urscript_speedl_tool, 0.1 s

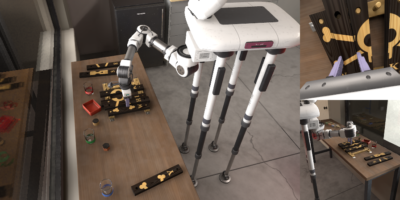R -141 1029 1075, 1 100 0, -25 0 97, 41. Base. Camera 1073, 0 69 73, 100 0 0

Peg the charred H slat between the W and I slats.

speedl(in_tool([0.000, 0.000, 0.000, 0.00, 0.00, 0.00]), a=5)
rq_move(125)
set_base([0.000, 0.000, 0.00])
